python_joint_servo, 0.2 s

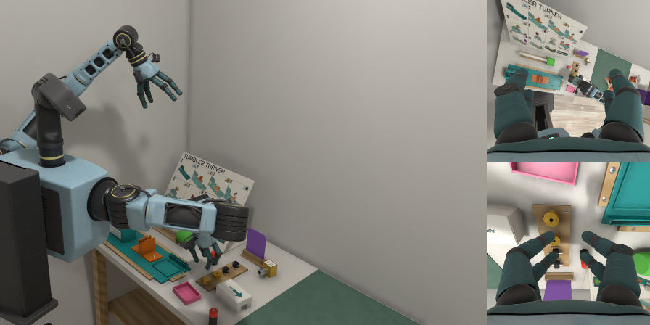R joints 102 79 -123 129 67 -68 -19, 389 -304 855, 18 -4 -98, 28 96 1, 37, tips 19 -27 131, 19 26 131, -19 27 131, -19 -27 131. L joints 127 0 -61 54 -82 104 -25, 454 -69 1368, 35 -36 -87, -7 -93 36, 112, tips 19 66 131, 19 -66 131, -19 -66 131, -19 66 131. Torso joints 684. Base. Camera -724 -929 1697, 85 39 -35, 44 -90 7
right.servo_j([1.777, 1.376, -2.148, 2.254, 1.176, -1.187, -0.326])
right.gripper.move(0.037)
right.move_thumb(0.019, -0.027, 0.131)
right.move_index(0.019, 0.026, 0.131)
right.move_middle(-0.019, 0.027, 0.131)
right.move_ring(-0.019, -0.027, 0.131)
left.servo_j([2.223, 0.004, -1.072, 0.943, -1.438, 1.813, -0.431])
left.gripper.move(0.112)
left.move_thumb(0.019, 0.066, 0.131)
left.move_index(0.019, -0.066, 0.131)
left.move_middle(-0.019, -0.066, 0.131)
left.move_ring(-0.019, 0.066, 0.131)
torso.move(0.684)
base.move(0.000, 0.000, 0.000)

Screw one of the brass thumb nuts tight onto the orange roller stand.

right.servo_j([1.766, 1.478, -2.153, 2.248, 1.177, -1.185, -0.434])
right.move_middle(-0.019, 0.026, 0.131)
left.servo_j([2.223, 0.005, -1.072, 0.942, -1.438, 1.814, -0.433])
